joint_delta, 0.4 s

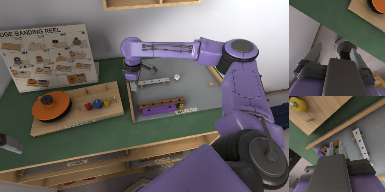R joints 101 52 77 101 -52 -102 30, 514 -229 886, 0 0 -100, 76 -65 0, 17. L joints 165 -13 -11 120 35 -57 -6, 428 276 950, 0 0 -100, 0 -100 0, 94. Torso joints 674. Base. Head -31 52. Camera 114 -39 1383, 52 -32 -79, -52 -85 0

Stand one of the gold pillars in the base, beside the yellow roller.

R526351517443558476550483 L502500500500500498501500 T499 B500500500 E499500
